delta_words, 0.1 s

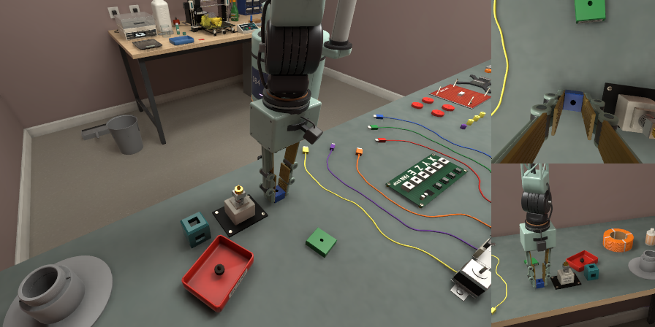R 73 457 442, 0 100 0, -84 0 -54, 32. Camera 487, -1 64 77, 100 1 0

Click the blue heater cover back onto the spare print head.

R up 13 close 11
